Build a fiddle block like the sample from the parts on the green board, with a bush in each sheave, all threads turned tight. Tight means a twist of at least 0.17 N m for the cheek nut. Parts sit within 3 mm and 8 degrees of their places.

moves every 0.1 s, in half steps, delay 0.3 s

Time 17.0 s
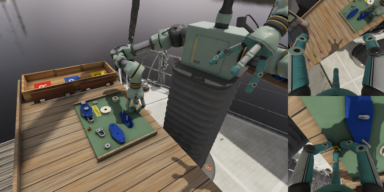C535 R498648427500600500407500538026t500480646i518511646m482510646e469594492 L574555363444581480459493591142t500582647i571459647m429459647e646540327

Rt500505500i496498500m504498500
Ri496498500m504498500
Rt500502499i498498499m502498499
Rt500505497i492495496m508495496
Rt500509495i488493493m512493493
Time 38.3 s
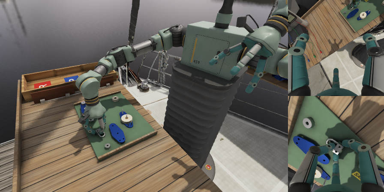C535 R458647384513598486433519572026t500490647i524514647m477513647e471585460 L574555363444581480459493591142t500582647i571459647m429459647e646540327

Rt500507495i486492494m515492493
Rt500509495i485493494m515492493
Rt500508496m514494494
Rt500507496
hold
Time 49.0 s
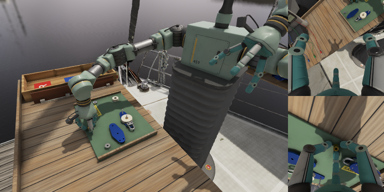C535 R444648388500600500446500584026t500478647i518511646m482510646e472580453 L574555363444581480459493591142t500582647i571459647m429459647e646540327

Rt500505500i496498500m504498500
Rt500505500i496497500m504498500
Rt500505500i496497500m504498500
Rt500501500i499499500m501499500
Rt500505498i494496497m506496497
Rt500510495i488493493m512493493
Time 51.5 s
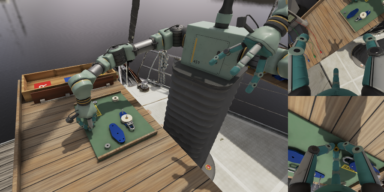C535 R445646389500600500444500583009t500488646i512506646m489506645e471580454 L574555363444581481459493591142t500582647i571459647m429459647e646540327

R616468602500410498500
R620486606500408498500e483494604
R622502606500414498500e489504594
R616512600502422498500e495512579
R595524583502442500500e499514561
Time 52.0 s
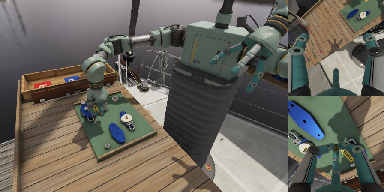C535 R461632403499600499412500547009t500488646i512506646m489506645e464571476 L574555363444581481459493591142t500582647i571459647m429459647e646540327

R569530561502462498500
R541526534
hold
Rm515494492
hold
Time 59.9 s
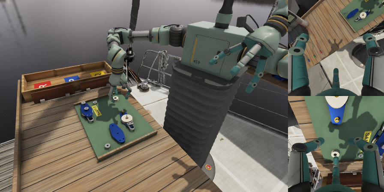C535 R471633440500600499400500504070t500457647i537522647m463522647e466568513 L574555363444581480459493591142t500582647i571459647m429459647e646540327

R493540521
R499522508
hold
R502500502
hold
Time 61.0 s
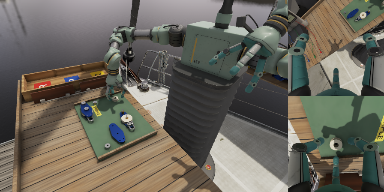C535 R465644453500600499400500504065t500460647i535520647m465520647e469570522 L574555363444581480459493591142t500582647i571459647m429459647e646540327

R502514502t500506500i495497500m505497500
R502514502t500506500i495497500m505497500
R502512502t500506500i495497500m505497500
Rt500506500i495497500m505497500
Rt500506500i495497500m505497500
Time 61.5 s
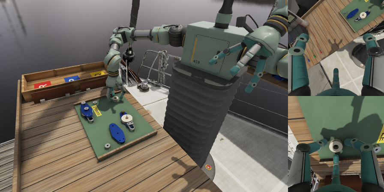C535 R465647453500600500400500504049t500468647i528516647m471516647e469571521 L574555363444581480459493591142t500582647i571459647m429459647e646540327

Rt500505500i495497500m505497500
Rt500505500i495497500m505497500
Rt500501500i499500500m505497500
Rt500505498i494496497m506497497
Rt500510496i487493494m512494494
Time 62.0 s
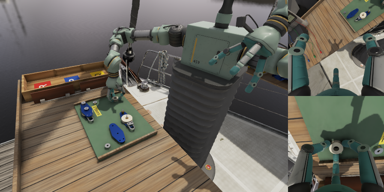C535 R465648453500600499400500504035t500475647i523513648m478513647e469572521 L574555363444581480459493591142t500582647i571459647m429459647e646540327

Ri486492494m512493494
Rt500510496
Rm511494495
R502498500
hold
hold
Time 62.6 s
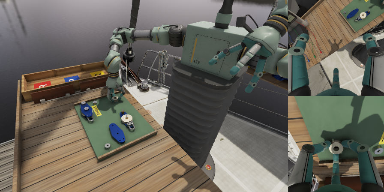C535 R465648453500600500400500504033t500476647i522513647m479512646e469572521 L574555363444581480459493591142t500582647i571459647m429459647e646540327

R504476497
R507452491
R517422467
R530406441
R548418402
R561442376
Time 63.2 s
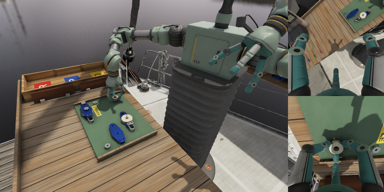C535 R466643451500600499400500504033t500476646i522513647m479512646e469570521 L574555363444581480459493591142t500582647i571459647m429459647e646540327

R569474361
R567500365
R555520393
R540532428
R525528462
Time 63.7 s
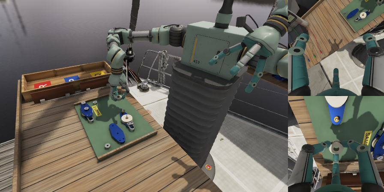C535 R476633429500600500400500504033t500476646i522513647m479512646e464570499 L574555363444581480459493591142t500582647i571459647m429459647e646540327

hold
hold
hold
hold
hold
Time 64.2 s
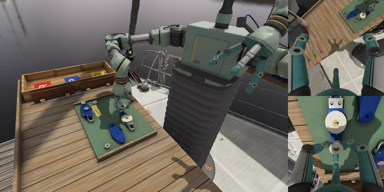C535 R481638420500600500400500504033t500476646i522513647m479512646e464574488 L574555363444581480459493591142t500582647i571459647m429459647e646540327

R502500502498500502500i488492494m512495495
R503504504495500509500
R505508505490500514500
R507512505488500518500
R507512505486500518500
R509512505489500520500
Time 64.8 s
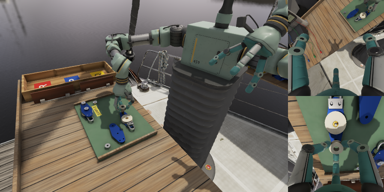C535 R481638420498600498400498504033t500476646i522512647m479512646e464574488 L574555363444581480459493591142t500582647i571459647m429459647e646540327

R509514505489500520500
R509514505491500520500
R507512503492500513500
R502508502
R502506502
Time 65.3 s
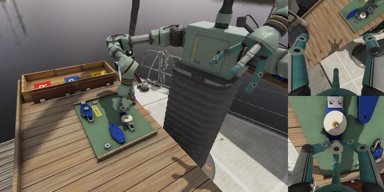C535 R482642420484598490401485504033t500476646i522512647m479512646e464577491 L574555363444581480459493591142t500582647i571459647m429459647e646540327

R500504502
R498502500
R494500499502500498500
R492500497508500487500m511494495
R492500497513500476500
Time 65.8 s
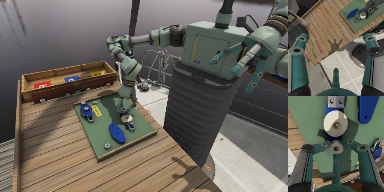C535 R482643420481597488402482505033t500476646i522512647m479512646e464578491 L574555363444581480459493591142t500582647i571459647m429459647e646540327

R491502495516500469500
R493504497516500469500
R495506497511500476500
R500510500506500487500
R502512502
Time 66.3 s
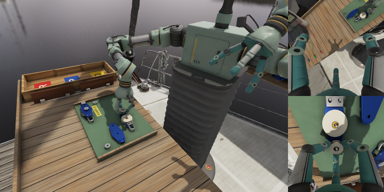C535 R481644420495600496400495504033t500476646i522512646m479512646e464578490 L574555363444581480459493591142t500582647i571459647m429459647e646540327

R504514501
R502510502
R502506502
hold
hold
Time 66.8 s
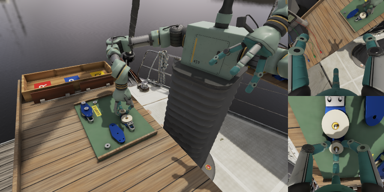C535 R481646420500600498400500504033t500476646i522512646m479512646e464578489 L574555363444581480459493591142t500582647i571459647m429459647e646540327

hold
Ri487493495m510493496
Rt500507497i489495496m508495497
Rt500503499i496498499m503498499
R500498502500502500500t500499500i501500500m500501500
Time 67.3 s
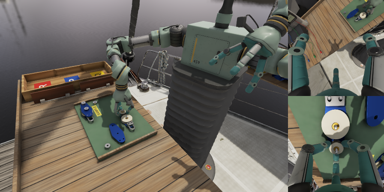C535 R481647419500600498400500504033t500476646i522512646m479512646e464579489 L574555363444581480459493591142t500582647i571459647m429459647e646540327

Rt500498500i502501500m499501500
R500496502500500500500t500497500i503501500m498502500
R502482502t500496500i503502500m496502500
R502466502t500494500i504502500m495503500
R502450502i502502500m496502500
R502442502
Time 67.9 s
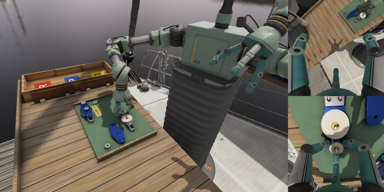C535 R481647420500600498400500504038t500473647i525514647m477514647e464579489 L574555363444581480459493591142t500582647i571459647m429459647e646540327

R502452502
hold
hold
hold
hold
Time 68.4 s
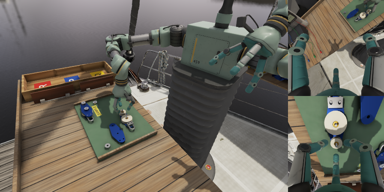C535 R481639420500600498400500504047t500468647i527516647m473516647e464574489 L574555363444581480459493591142t500582647i571459647m429459647e646540327

R498492484500496500500t500497500i503502500m497501500
R497486462500488500500t500489500i510506500m490506500
R492484428500472500500t500482500i516509500m484509500
R488486401500454502500
R484492377502438502500
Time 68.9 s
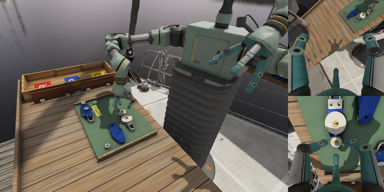C535 R481638419500600498400500503050t500467647i528517647m472517647e464574489 L574555363444581480459493591142t500582647i571459647m429459647e646540327

R483500367502428502500e523488363
R485510367502428502500e531496366
R486522379500434502500
R491534408500450502500
R494540442498468500500
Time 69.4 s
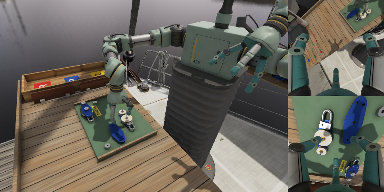C535 R478637396501600500406501466084t500450647i543525647m457525647e466571465 L574555362444581480459493591142t500582647i571459647m429459647e646540327

R496532472498484500500
hold
hold
R500500502
hold
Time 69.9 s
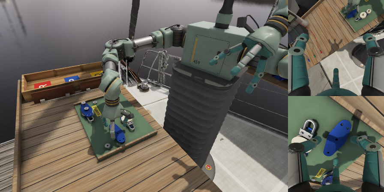C535 R476643383500600500416500445084t500450647i543525647m457525647e470573453 L574555363444581481459493591142t500582647i571459647m429459647e646540327

hold
R502500502
R503504504
R503508504
R501512504
R501514504
R500514502
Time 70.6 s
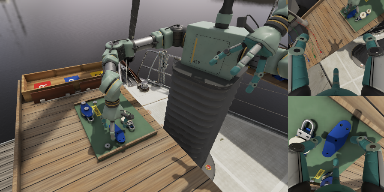C535 R476644383500600500416500445084t500450647i543525647m457525647e471574453 L574555363444581481459493591142t500582647i571459647m429459647e646540327

R500514502
R500512502
hold
R503504504
hold
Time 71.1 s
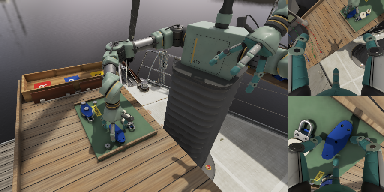C535 R476647383500600500416500445084t500450647i543525647m457525647e471576453 L574555363444581480459493591142t500582647i571459647m429459647e646540327

hold
R500498502
hold
Rt500505500i496497500m504497500
hold
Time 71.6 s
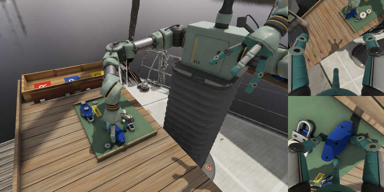C535 R476648383500600500416500445084t500450647i543525647m457525647e471576453 L574555363444581480459493591142t500582647i571459647m429459647e646540327

Rt500505500m504497500
Rt500505500i496498500m504498500
Rt500505500i495498500m505498500
Rt500505500i495498500m505498500
Rt500505500i495497500m504498500
Rt500499500i500499500m504497500
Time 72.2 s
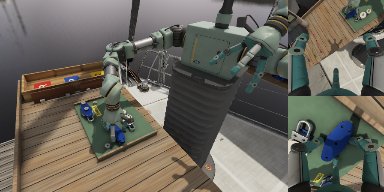C535 R476648383500600500416500445072t500456647i539522647m461522647e471576453 L574555363444581480459493591142t500582647i571459647m429459647e646540327

Rt500499500m504497500
Rt500502500i498498500m501499500
Rt500509498i490494497m506496498
Rt500515497i483490495m512493496
Rt500517495i481488493m517490494
Rt500517496i485487495m513491496
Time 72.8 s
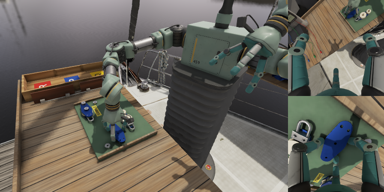C535 R476648383500600500416500445065t500458647i536521647m467519647e471576453 L574555363444581480459493591142t500582647i571459647m429459647e646540327

Rt500519495i487485495m509491497
Rt500517496i490484496m506490498
Ri491483496
hold
Ri491483496m505489497
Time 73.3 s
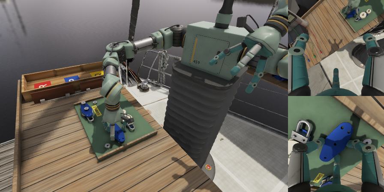C535 R476648383500600500416500445055t500460647i528522645m475518645e471576453 L574555363444581481459493591142t500582647i571459647m429459647e646540327

hold
hold
Rt500519495i491483495m503489497
hold
R501496504i492482495
Ri493482495m502490498
R499496504
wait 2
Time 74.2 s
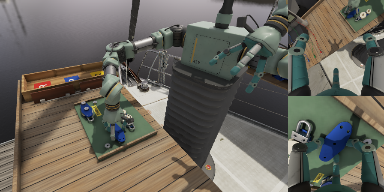C535 R476648383500600500416500445056t500458647i530519646m475516645e471576453 L574555363444581481459493591142t500582647i571459647m429459647e646540327

Ri492484496m501489498
hold
hold
R503486504
R503468504m500489498
R506440515500502500500
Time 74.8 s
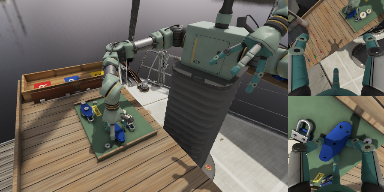C535 R476648384500600500416500445056t500457647i530519646m474515645e471576453 L574555363444581480459493591142t500582647i571459647m429459647e646540327

R511416531500504500500
R519412564500508500500
R528426597500510500500
R536460620500510500500e470486599
R536496624500508500500e476510602
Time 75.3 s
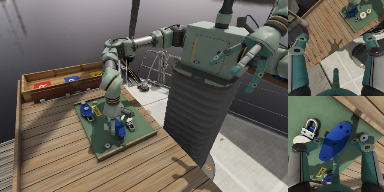C535 R477638387500600500416500446056t500457647i530519646m473515645e469570457 L574555362444581481459493591142t500582647i571459647m429459647e646540327

R531524603502506500500
R520540570
R513536536
R506524515
hold
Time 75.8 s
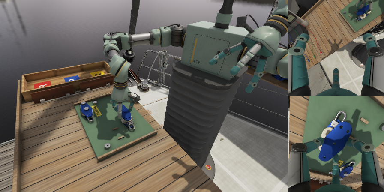C535 R483636407500600500413500451056t500457647i529519646m473515645e464570475 L574555363444581480459493591142t500582647i571459647m429459647e646540327

hold
hold
hold
R502498500500498498500
R503500495499494496500
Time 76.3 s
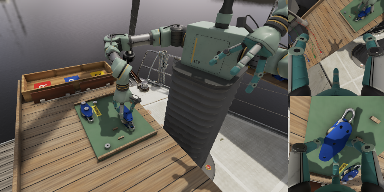C535 R483639409500600500413500451056t500457647i529519646m473515645e464572476 L574555363444581481459493591142t500582647i571459647m429459647e646540327

R503502493499492494500
R503502495
R502504498
R502504502
R502506502
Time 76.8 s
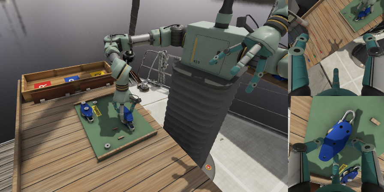C535 R484640408502600500414502449056t500457647i529519646m473515645e464572476 L574555363444581480459493591142t500582647i571459647m429459647e646540327

hold
R500504502
R500504502
R500506502
R502508502
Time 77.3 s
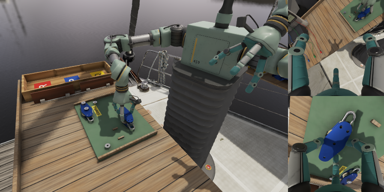C535 R484641408502600500415502448056t500457647i529519646m473515645e464573475 L574555363444581480459493591142t500582647i571459647m429459647e646540327

R502510502
R502512502
R500514502
R500512502
hold
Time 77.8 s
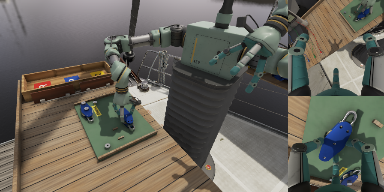C535 R484643408502600500415502448056t500457647i529519646m473515645e464574475 L574555363444581480459493591142t500582647i571459647m429459647e646540327

R502502502
hold
hold
R502498502500502500500t500513498i495491498m501496500
Rt500502500i499498500m500499500
Rt500499500i501500500m499500500
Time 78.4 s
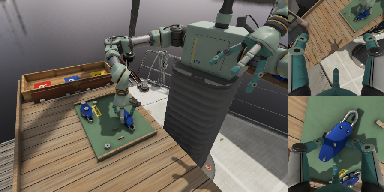C535 R484645408502600500415502448056t500457647i529519646m473515645e465575475 L574555363444581480459493591142t500582647i571459647m429459647e646540327

R500494502500500500500t500498500i503501500m497501500
R500484502t500497500i504501500m496501500
R500472502t500494500i509504500m491504500
R502460502t500491499i512505500m486508500
R502454502t500495500m488508501
R502462502t500500499
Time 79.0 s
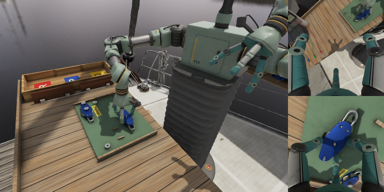C535 R484644408503600501414503448065t500453647i534521646m469517646e465574475 L574555363444581480459493591142t500582647i571459647m429459647e646540327

Rt500503500
Rm498501500
hold
hold
R495492482500502500500t500504500i496498500m504498500
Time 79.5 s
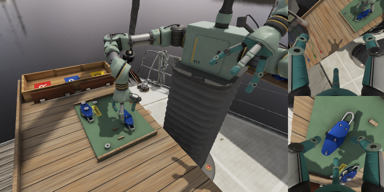C535 R484638408503600500414502448084t500449646i543525646m458525647e464571475 L574555363444581480459493591142t500582647i571459647m429459647e646540327

R488486457500506502500t500512500i490494500m510494500
R476484417500518502500t500512500i490494500m510494500
R467486382500530502500t500502500i497498500m503498500
R459492354500542502500t500506499i491495499m509495499
R454498339499548504500t500501500i499499500m501499500e557512348
R455508341499548504500t500508499i493496499m507496499
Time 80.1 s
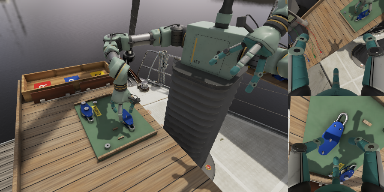C535 R482637401502600501412502452064t500460647i535521646m465520646e466570467 L574555363444581480459493591142t500582647i571459647m429459647e646540327

R458522352499542504500t500501501i500500501m500500501
R468536389498532502500
R479542426498520502500i502501501
R489536463t500499500
R494522487498504502500m499500500
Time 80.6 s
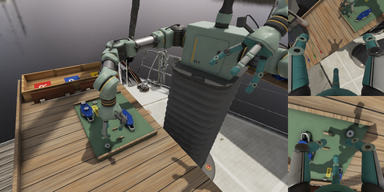C535 R474637374501600501403501478054t500465646i530518646m470517646e475571444 L574555362444581480459493591142t500582647i571459647m429459647e646540327

R498508498
hold
hold
hold
Rt500505500i496498500m505498500
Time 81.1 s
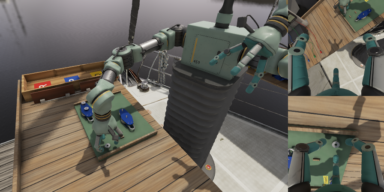C535 R471643364500600500401500486058t500463647i532519647m468518647e483575433 L574555363444581480459493591142t500582647i571459647m429459647e646540327

R501502504t500506500i495497500m505497500
R501506506m505497500
R501510506t500506500i495497500m505497500
R501512506t500506500i495497500m505497500
R501514504t500506500m505497500
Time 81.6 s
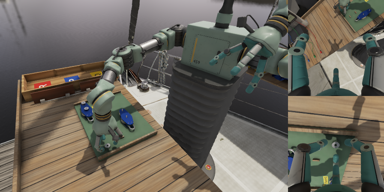C535 R471644364500600500401500486048t500468647i528516647m472516647e483575433 L574555362444581481459493591142t500582647i571459647m429459647e646540327

R503514504t500506500i495497500m505497500
R503514504t500506500i495497500m505497500
R503510504t500506500i495497500m505497500
Rt500506500i495497500m506497500
Rt500506500i495497500m506497500
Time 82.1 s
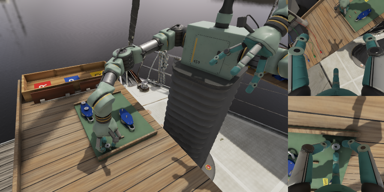C535 R471647364500600500401500486032t500477647i521513647m479512647e483577433 L574555362444581481459493591142t500582647i571459647m429459647e646540327

Rt500506500i495497500m506497500
Rt500500499i495497499m501499499
Rt500505497i494497497m507496496
Rt500510495i489493493m513492492
Rt500515493i484491490m518490489
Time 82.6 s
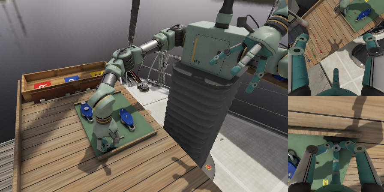C535 R471648364500600500401500486021t500483648i516510648m483510648e483577433 L574555363444580480459493591142t500582647i571459647m429459647e646540327

Rm518490490
R501484504498498500500t500513494i485491492m516491492
R501462506498496500500t500512494i486491492m515491492
R503432520500486500500
R508404541500474500500t500511495i487492493m514492493
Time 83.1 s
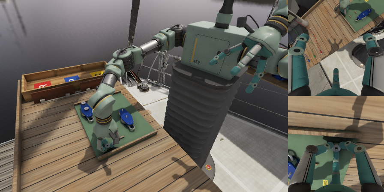C535 R471648364500600500401500486018t500484646i515509646m485509646e483577433 L574555362444581481459493591142t500582647i571459647m429459647e646540327

R513398579500458500500
R521408614500446500500e429446609
R525436646500436500500e428460632
R528462664502430500500e436478645
R529484672502428500500i488492493m513492493
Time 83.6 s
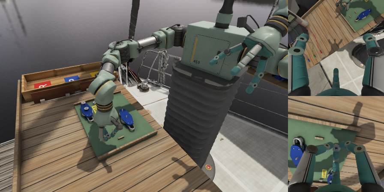C535 R473633372499600499405499468018t500484646i515509646m485509647e474567444 L574555362444581481459493591142t500582647i571459647m429459647e646540327

R531498673502430500500t500510495
R530514665502436500500
R528528654502444498500
R524542624502458498500
R516550585502474498500t500511495i486492493m514491493
